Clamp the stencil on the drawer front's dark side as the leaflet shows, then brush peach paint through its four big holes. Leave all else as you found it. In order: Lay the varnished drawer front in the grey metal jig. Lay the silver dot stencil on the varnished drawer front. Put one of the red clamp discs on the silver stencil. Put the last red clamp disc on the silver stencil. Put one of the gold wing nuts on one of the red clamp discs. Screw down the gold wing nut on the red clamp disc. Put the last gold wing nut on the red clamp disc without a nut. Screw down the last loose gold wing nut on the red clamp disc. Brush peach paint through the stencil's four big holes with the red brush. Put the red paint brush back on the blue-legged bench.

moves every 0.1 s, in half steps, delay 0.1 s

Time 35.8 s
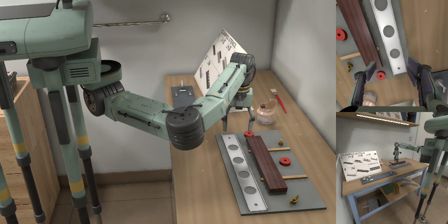C529 R560674530500600501401499516077e504629461

R560506407498476499500e483504483
R562508407498476499500e489504490
R554518419500478500500e489510490
R542528434499482497500e494514494
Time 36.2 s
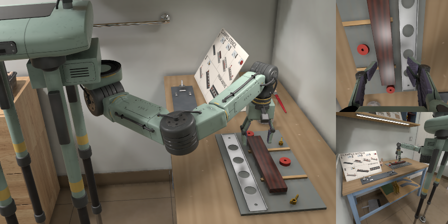C529 R573676511499600501400499499074e501630458

R525536464499490497500e497512497
R510538489499496497497e499518497
R502524501
hold
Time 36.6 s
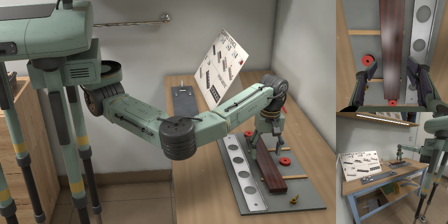C529 R576683506500600500400500494071e501633457

R500502500500500500500
hold
hold
hold
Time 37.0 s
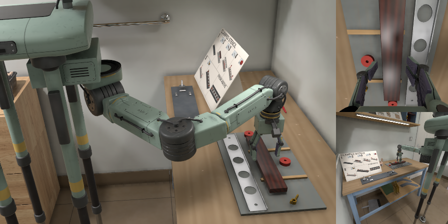C529 R576683506500600500400500494071e501633457

R499512502
R499526502
R499534502
R499530502
R500518500
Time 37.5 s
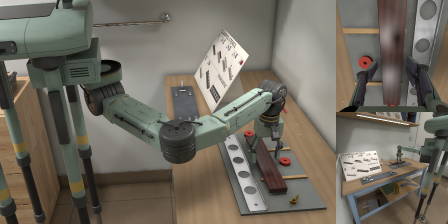C529 R576688506500600500400500494071e501637457

hold
R500500500
R500500500500500500474
hold
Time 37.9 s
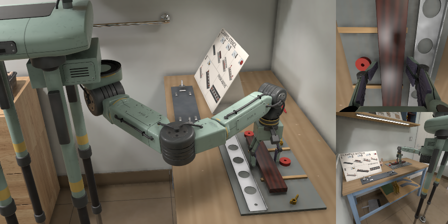C529 R576690506500600500400500494071e501637457

R500500500
hold
hold
hold
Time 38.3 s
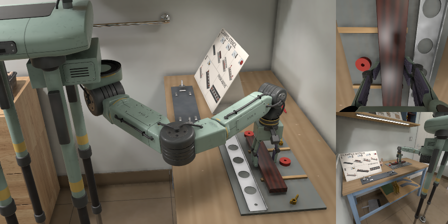C529 R576690506500600500400500494056e501637457

hold
hold
R500498500
R500486500
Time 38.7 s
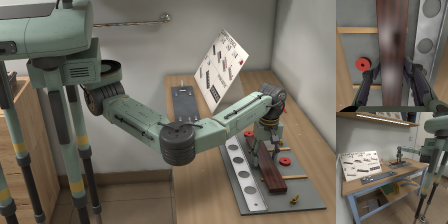C529 R576690506500600500400500494055e501637457

R500470500
R500444500e504468501
R500428500
R500434500
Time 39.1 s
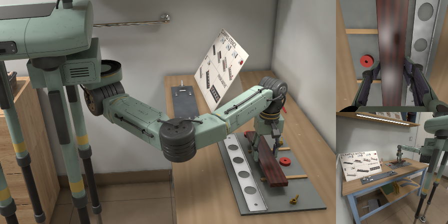C529 R576680506500600500400500494055e501632457

R500458500
R500480500
hold
hold
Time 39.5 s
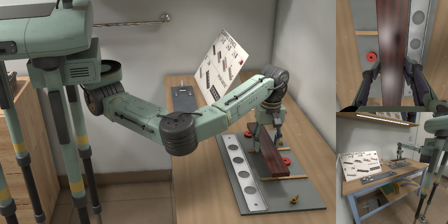C529 R576674506500600500400500494055e501630458

R500498500
R499498504
R492498516
R482498532e503492503
R467498558e506490506
R454496581
